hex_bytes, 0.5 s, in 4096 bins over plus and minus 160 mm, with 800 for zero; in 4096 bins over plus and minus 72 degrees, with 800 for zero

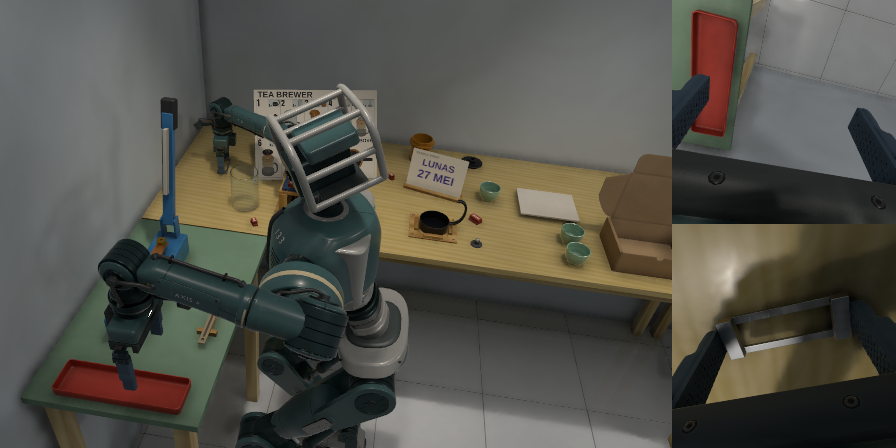R -316 1120 1754, -1 100 0, 0 0 100, 98. L -275 821 661, 0 100 0, -12 0 -99, 110. Base. Camera 1897, 4 61 79, 100 -7 0

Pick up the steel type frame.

7FE7D86A980180179E412800800800800800800000800800800
